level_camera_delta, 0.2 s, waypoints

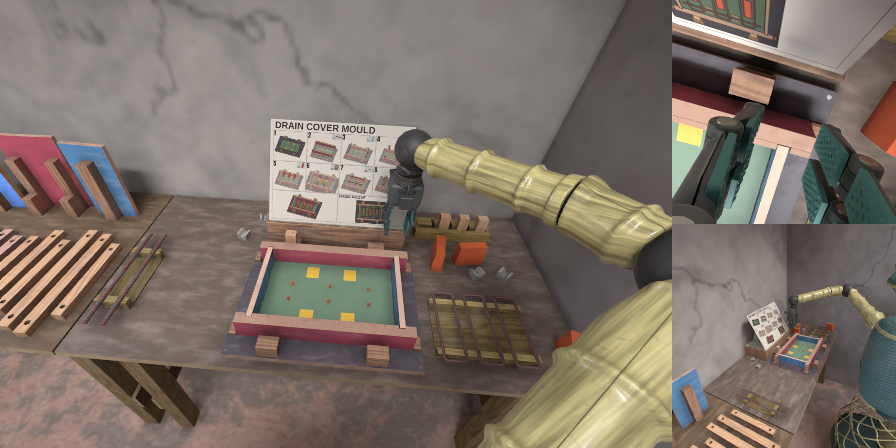R 182 570 636, -1 100 -1, 100 1 -8, 43. Base. Camera 1492, 2 67 75, 100 -3 0

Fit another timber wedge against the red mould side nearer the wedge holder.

R552501518501500499500 B500500500
